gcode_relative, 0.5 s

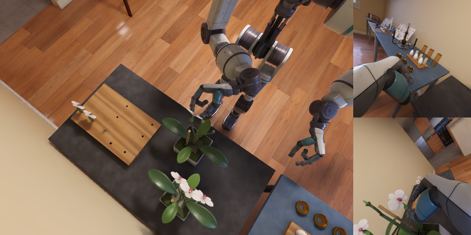R 486 -54 312, 96 5 -27, 5 -100 -3, 13, tips 21 35 153, 23 81 155, 8 54 92. L 342 426 133, 74 -27 -62, -35 -94 -1, 12, tips 21 -35 153, 23 -81 155, 9 -54 93. Base. Camera 786 57 1147, -26 -19 -95, -59 81 0

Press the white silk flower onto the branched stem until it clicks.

T1 G91 G1 X5.0 Y13.9 Z83.4 A-0.6 B-9.7 C8.6 S11.9
T2 G91 G1 X0.0 Y0.0 Z0.0 A0.0 B0.0 C0.0 S11.6
